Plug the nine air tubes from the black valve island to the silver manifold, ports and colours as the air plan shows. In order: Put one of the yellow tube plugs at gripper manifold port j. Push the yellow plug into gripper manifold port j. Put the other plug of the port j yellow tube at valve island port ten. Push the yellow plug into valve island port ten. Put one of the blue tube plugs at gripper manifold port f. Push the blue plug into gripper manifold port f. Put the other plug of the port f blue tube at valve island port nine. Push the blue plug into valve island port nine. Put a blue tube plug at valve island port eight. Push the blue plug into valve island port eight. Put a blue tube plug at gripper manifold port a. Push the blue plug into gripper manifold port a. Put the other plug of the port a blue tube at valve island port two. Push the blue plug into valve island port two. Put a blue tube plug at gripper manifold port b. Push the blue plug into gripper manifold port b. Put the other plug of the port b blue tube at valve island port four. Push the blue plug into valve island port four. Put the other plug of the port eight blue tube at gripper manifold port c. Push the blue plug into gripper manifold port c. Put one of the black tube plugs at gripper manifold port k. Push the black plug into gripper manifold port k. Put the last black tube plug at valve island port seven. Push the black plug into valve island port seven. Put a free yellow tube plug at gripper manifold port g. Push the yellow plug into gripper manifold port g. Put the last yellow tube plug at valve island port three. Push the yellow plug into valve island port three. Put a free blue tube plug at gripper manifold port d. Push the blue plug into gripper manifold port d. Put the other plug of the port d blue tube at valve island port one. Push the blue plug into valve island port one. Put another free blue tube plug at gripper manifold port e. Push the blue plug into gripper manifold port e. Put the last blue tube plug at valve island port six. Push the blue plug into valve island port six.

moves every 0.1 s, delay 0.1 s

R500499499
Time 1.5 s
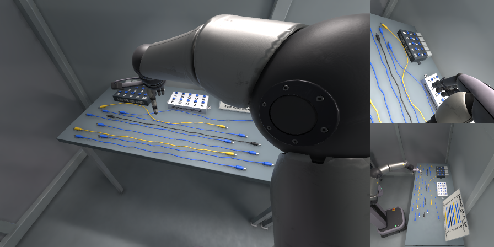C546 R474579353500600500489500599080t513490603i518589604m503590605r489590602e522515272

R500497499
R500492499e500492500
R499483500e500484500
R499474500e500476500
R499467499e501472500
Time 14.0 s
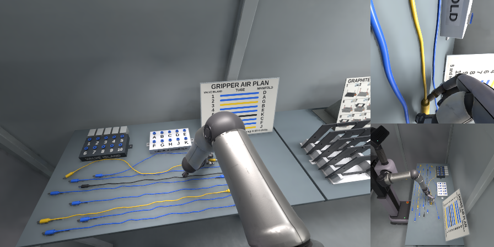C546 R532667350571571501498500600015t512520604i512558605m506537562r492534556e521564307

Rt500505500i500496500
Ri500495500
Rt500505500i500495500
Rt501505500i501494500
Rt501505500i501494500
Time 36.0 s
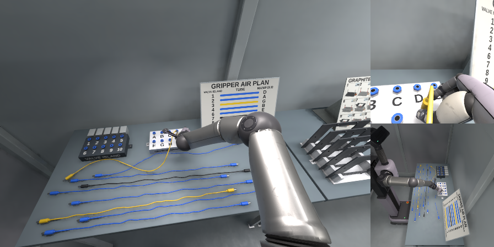C546 R490651375456585530555499583008t514525605i513554606m505538553r492536547e542567309

R497482501488500484500t500499500i500502500m500500501r500500501
R497486500491500488500t499500500i499500500m500500502r500499504
R498492499494500493500i500500499m500499506
R499496499m500499504r500499504
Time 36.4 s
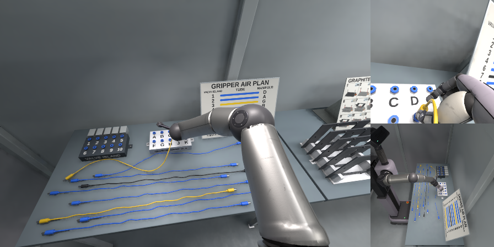C546 R490647375470593520555499583010t514524605i513556606m505537554r492536549e535560308

Rm500498504r500499504
Rt499500500m500499503r500499504
Rr500499503
Rt500505500i500497500m500501503
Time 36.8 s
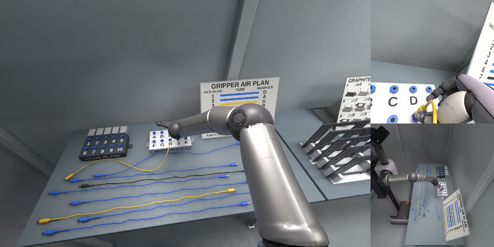C546 R489646375471594519555500583009t513524605i513555605m506535560r492534554e534560308

Ri500496500
Rt500506500i500496500r500500501
Ri500496500
R499499499t499501500
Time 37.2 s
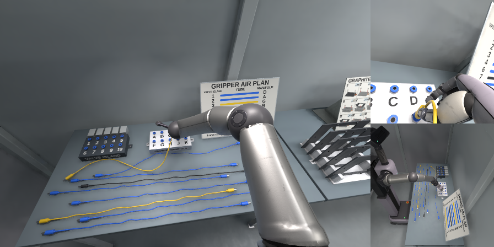C546 R489646375471594519555500583002t513529605i513552605m506536562r492534555e534560308

Rt500505499i501496499r500500499
Rt501510497i502492497m500500498r500500497
Rt501514495i502488496m500500497
hold
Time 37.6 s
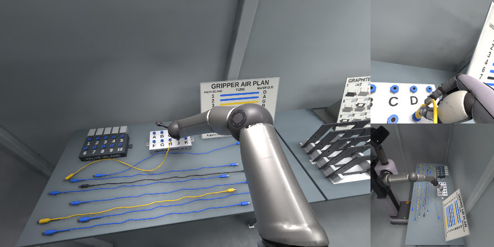C546 R489646375471594519555500583000t513533604i514547604m506536560r492534553e534560308

Rm500500497r500500498
R500500499m500500497r500500498
R500502499r500500498
R500504499m500500497r500500498
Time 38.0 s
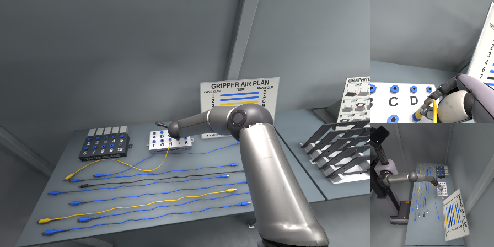C546 R489646375471594519555500583000t512533604i514547605m506537557r492534551e534560308

R499510499
R499516499i501491497m500500498r500500498
R499519499
R499519500i502490496m500501498r500501498
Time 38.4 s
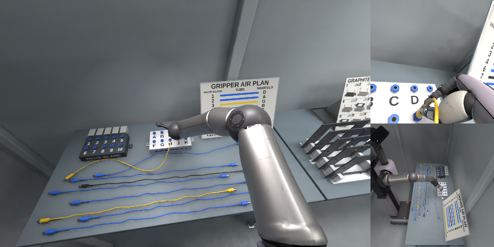C546 R489648376471594520555499583000t513533604i513547605m506537555r492534549e534561309

R499519499
R499514501
R500510500
R500506500t499509497i500493497r500501499
